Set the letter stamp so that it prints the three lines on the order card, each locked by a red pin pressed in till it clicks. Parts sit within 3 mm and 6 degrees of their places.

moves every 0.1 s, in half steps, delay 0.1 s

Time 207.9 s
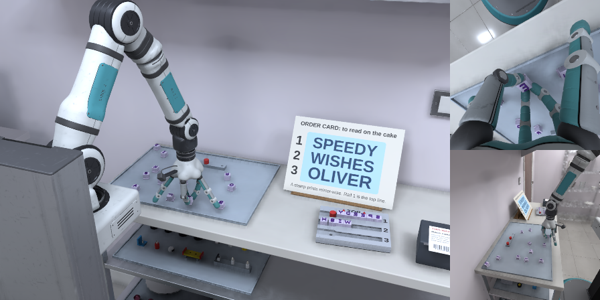C527 R467703573500600500522500597018t500484646i600467639m510514646r490515646l399467640e434554532

R587474472500574500500i495502503r504490494
R605490469500586500500
R610496466500590500500i495502503r504489494
R613500465500590500500
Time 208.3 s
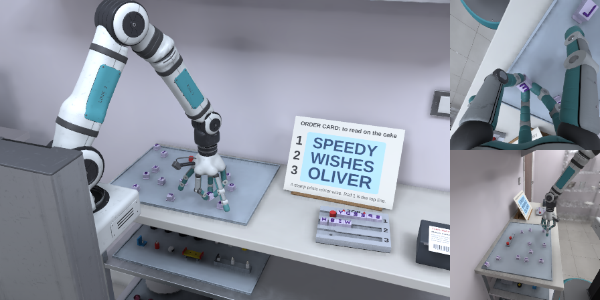C527 R487698568500600500571500571018t500484646i595469642m510514646r490515646l400467640e439554527

R610500466498590499500i497501502m496489494
R610498466498590499500
R610498466498590499500
R610498466500590497500
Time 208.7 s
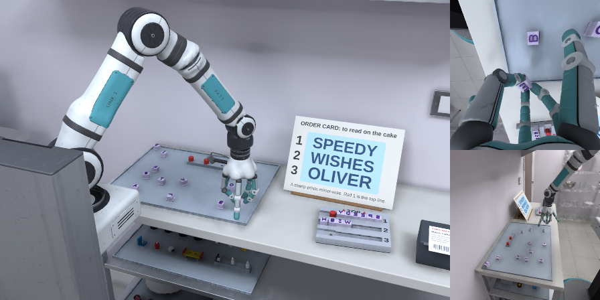C527 R511698560499600500599501510018t500483646i592470644m510514646r490515646l400467640e451559525

R612498467500590497500i501500499m497489494r503489494
R610498466500590500500
R607498466500590500500
R602498469500590497500i498500501
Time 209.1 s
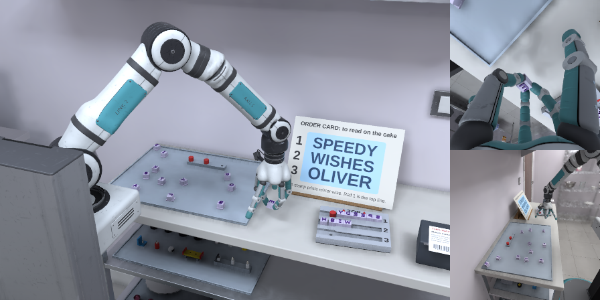C527 R535698553499600500584501446018t500483646i592470644m510514646r490514646l400467640e463568522

R595498471500590497500
R580498475500590497500
R566500479498590499500
R549504483498588499500
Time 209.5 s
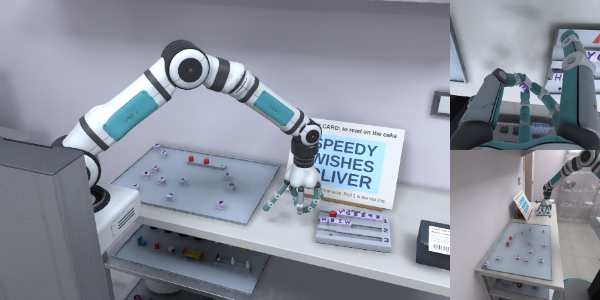C527 R555698548499600500531500405018t500483646i591470645m510514646r490514646l400467640e474578520

R536510488500584497500
R521520494501566498500
R508526496501544498500
R503520497498522499500
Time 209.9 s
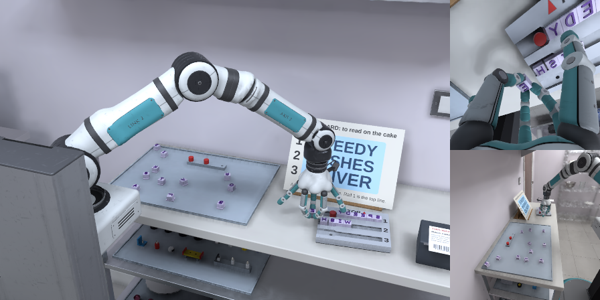C527 R562702546499600500477500403018t500483646i590470645m510514646r490514646l400467640e479585519

R498510499
R499502502501500498500m498489495r502489495
R498500499501500498500
hold
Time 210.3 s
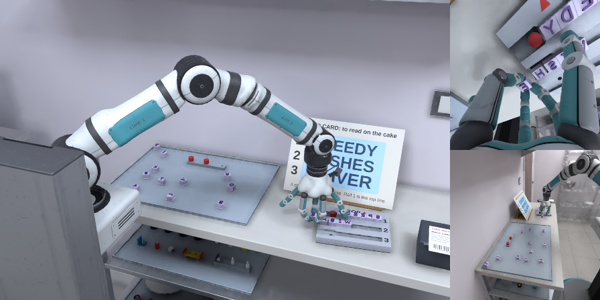C527 R563704546500600500471500404018t500483646i590470645m510514646r490514646l400467640e480587520

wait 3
R497496500
R494496501
R494496501
hold
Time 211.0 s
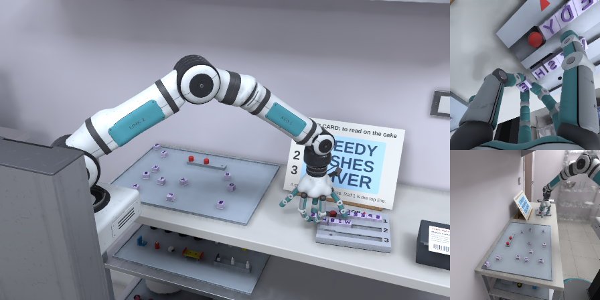C527 R562704546500600500471500404018t500483646i590470645m510514646r490514646l400467640e480587520

hold
R508498496499502494500
R522498492497502487500m499489495
R529498490
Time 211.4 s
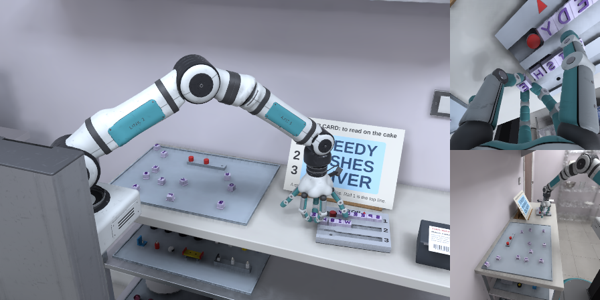C527 R564704545503600499470500405018t500483646i590470645m510514646r490514646l400467640e480587520

R528498491
R526500490
R523500490t500510494m498492496r502492496
R512500494500502503500t500503498m500497499r500497499
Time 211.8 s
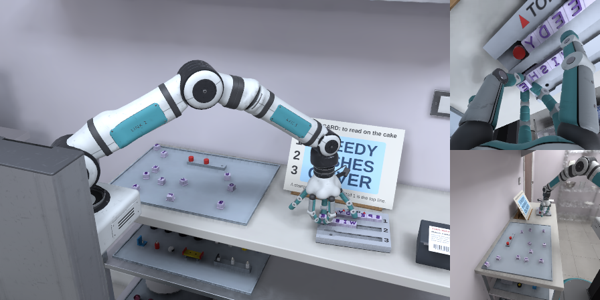C527 R570704543505600499470500405018t500483646i590470645m510513646r490514646l400467640e482590519

R498502499502500507500t500499500m500501500r500501500
R495502503502500507500r499501500
R496502502501500506500m501501500r499501500
Rt500499500r499501500
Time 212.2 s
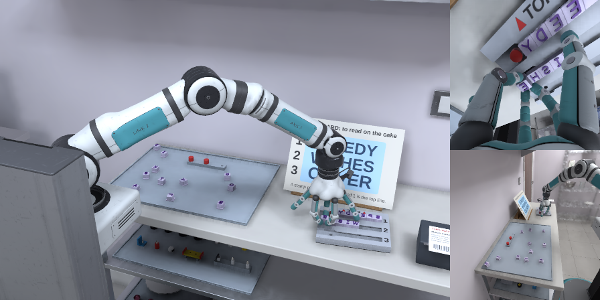C527 R571705543501600500470500405021t500481646i590470645m510515646r489515646l400467640e484594519

R500498500502500501500t500497500m503502500r498502500
Rt500496500m503503500r497503500
Ri503499499r498502500l498500499
R496498499t500499500i505498497l497499498
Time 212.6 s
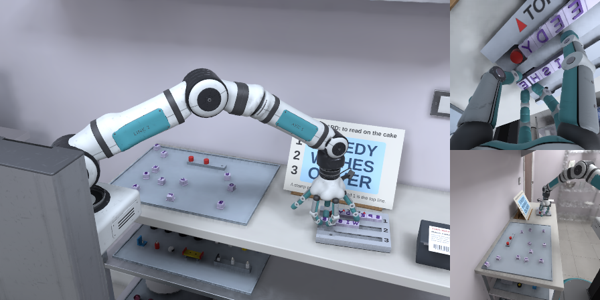C527 R571705544500600500470500405028t500478646i590470645m513517646r487518646l400467640e485595519

Ri511497493l494498495
R497496500t500499500i511497493m500501500r499501500l494498495
R497488500i512496491
R493478502i511496491r499501501l490497491
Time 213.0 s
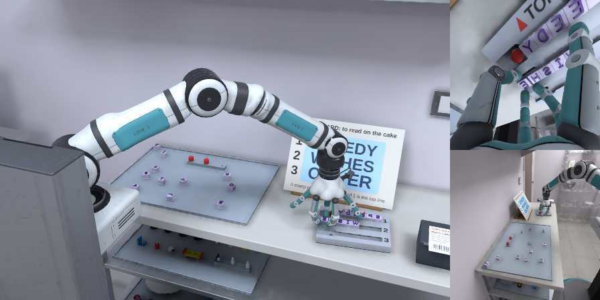C527 R571705544500600500470500405030t500477646i602467638m514518646r486518646l397466638e485595519

R477470510500498500500i509497493
R455466520500496500500
R426474538500496500500i503499497l494498495
R399488552500494500500
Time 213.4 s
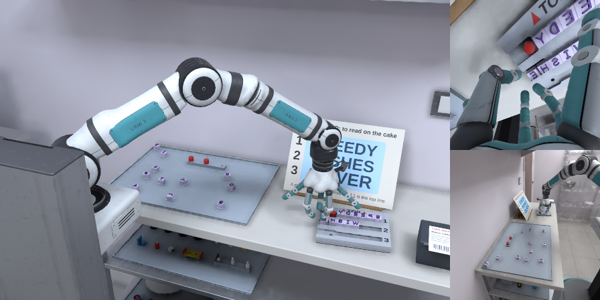C527 R565700547500600500471500404031t500476646i612463630m514519646r486519647l392465633e481588520

R383496562500492500500
R377496563500492500500
R376496564500492500500m501501500
R376498564500492500500
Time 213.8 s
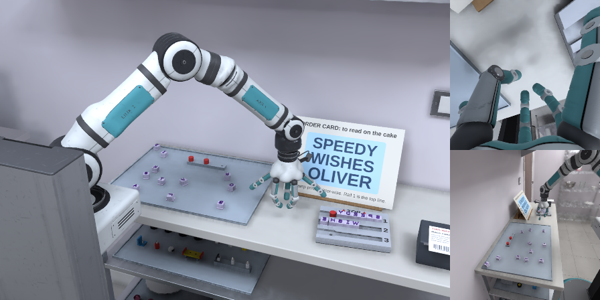C527 R540699560501600500477500403032t500476646i612463629m514519646r486519647l388463629e469575525

R377498563502492501500
R377498563500492503500
R379498564500492503500
R378498566502492501500
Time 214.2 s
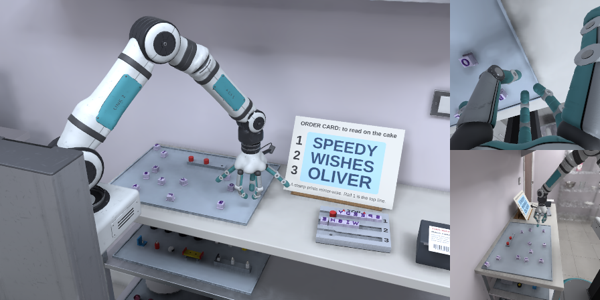C527 R513699575500600500483500402032t500476646i613463629m514520646r486519647l387463629e456566531

R379498564502492501500
R379498564500492500500
R377498563500492500500
R379498564502492501500
